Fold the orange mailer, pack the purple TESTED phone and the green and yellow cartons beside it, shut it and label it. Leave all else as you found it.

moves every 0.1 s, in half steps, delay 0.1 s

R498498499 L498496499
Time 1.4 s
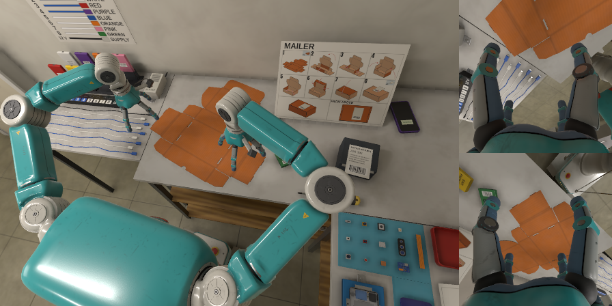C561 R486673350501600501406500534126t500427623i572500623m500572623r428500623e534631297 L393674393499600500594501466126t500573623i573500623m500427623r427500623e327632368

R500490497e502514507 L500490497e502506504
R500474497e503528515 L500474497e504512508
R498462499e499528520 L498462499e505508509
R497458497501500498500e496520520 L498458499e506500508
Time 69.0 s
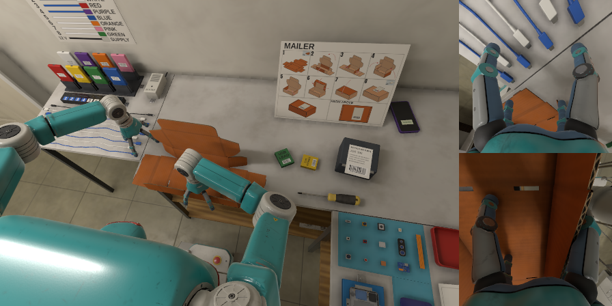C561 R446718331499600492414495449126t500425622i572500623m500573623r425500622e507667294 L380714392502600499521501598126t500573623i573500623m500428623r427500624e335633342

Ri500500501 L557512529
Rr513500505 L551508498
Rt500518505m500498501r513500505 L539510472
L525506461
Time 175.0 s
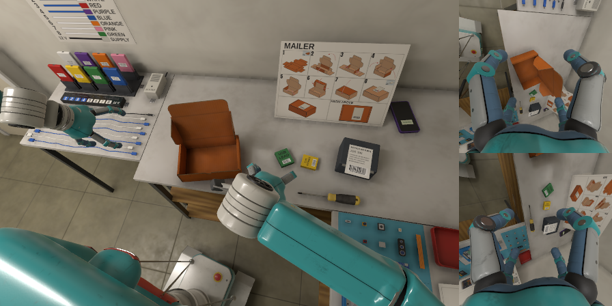C561 R506631291522588541586462534088t500449623i550500623m500551623r449500623e548595222 L400633347519591536445479581110t500562623i561500623m500438623r438500623e322560322

B471493392
B472491394
B473489395
L500498500 B476488401
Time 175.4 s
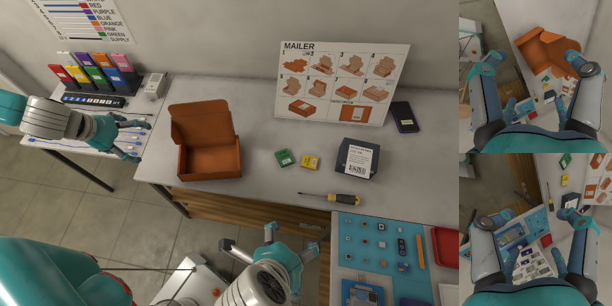C561 R509632258531588535592462514088t500449623i550500623m500551623r449500623e535595181 L419633336527591531465479591110t500562623i561500623m500438623r438500623e337560330

B478486405
B481485411
B484484419
B487483430
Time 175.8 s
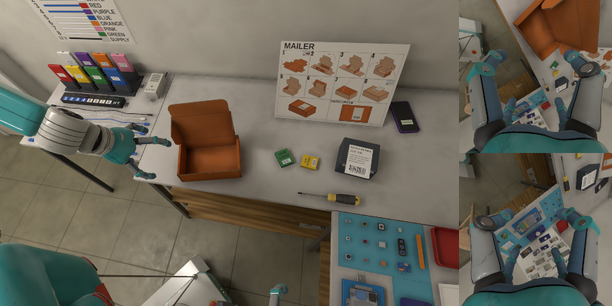C561 R508632233536588530593462498088t500449623i550500623m500551623r449500623e519595153 L432633326532591526481479596110t500562623i561500623m500438623r438500623e350560334

L499498502 B490482440
B494480453
R500498503
L500498500500498500500 B506478482
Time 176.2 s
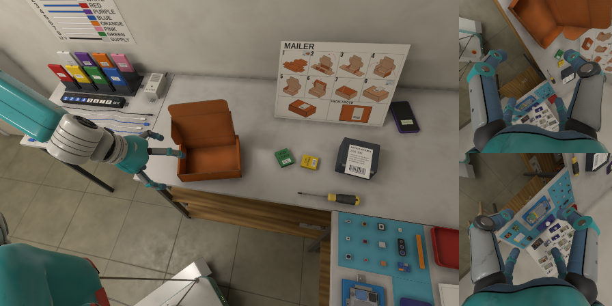C561 R506631220540588525592462488088t500449623i550500623m500551623r449500623e509595139 L441633320535591522492479598110t500562623i561500623m500438623r438500623e361560337

L499498502 B517477489
R504500501 B529477499
B538478500
B547479494
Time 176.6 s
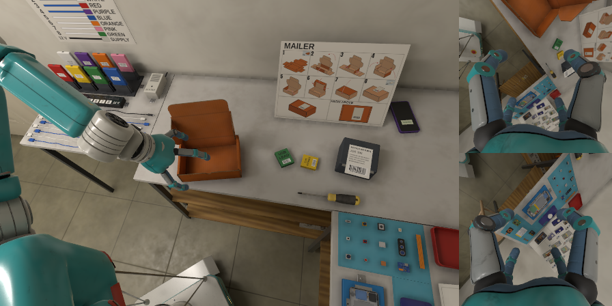C561 R517632216541588522591462480088t500449623i550500623m500551623r449500623e513596135 L460633321536591519499479598110t500562623i561500623m500438623r438500623e382560345

B555479490
B560479487
B564479484
B566479483
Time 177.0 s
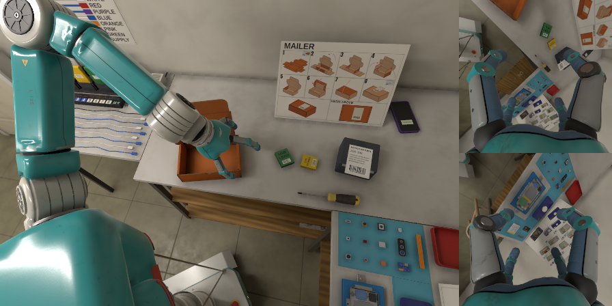C561 R540632217543588518588462471088t500449623i550500623m500551623r449500623e528596136 L493633327538591516509479597110t500562623i561500623m500438623r438500623e418560358

R500498500 B565479484
B561479486
B557479490
B550478495
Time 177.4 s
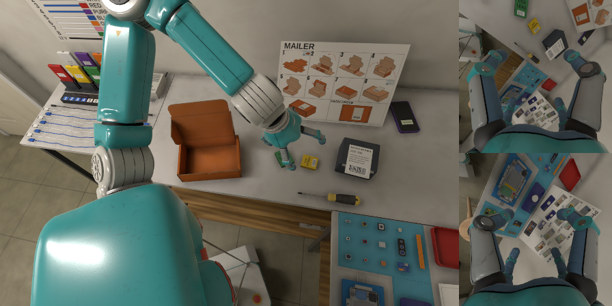C561 R563632215545588513585463462088t500449623i550500623m500551623r449500623e542596136 L529633329539591512520480596110t500562623i561500623m500438623r438500623e456560368

B540478500
B529478506
B519477512
L493496499
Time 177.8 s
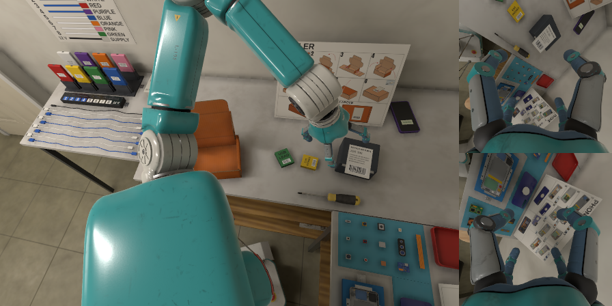C561 R575632213545588511583463458088t500449623i550500623m500551623r449500623e550595136 L547633329540591509525480595110t500562623i561500623m500438623r438500623e476560372

L494496501
hold
hold
hold
